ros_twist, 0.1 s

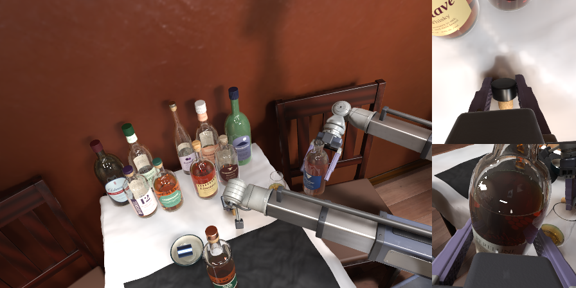R 544 279 132, -47 75 -45, 85 53 0, 71. L 620 557 25, 43 -8 -90, -18 -98 0, 30. Camera 11 748 922, 71 -20 -67, -38 -92 -13

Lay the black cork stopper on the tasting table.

right_twist: {linear: {x: -0.002, y: 0.003, z: 0.006}, angular: {x: 0.03, y: 0.07, z: 0.00}}
right_gripper: {position: 0.061}
left_twist: {linear: {x: -0.011, y: -0.005, z: -0.016}, angular: {x: 0.02, y: 0.13, z: 0.03}}
left_gripper: {position: 0.050}
